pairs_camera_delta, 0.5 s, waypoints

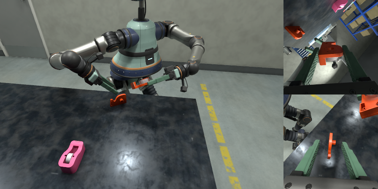R -134 -29 776, 59 45 67, 42 55 -73, 54. L 28 -48 726, -91 34 -23, 25 0 -97, 56. Camera 554, 2 -80 -61

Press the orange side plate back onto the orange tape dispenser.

R: position x=+0 y=+4 z=+3 rotation rx=+0.9 ry=+0.5 rz=+0.6 grip=-36 | L: position x=+0 y=+0 z=+0 rotation rx=-0.3 ry=+0.2 rz=-0.3 grip=-10
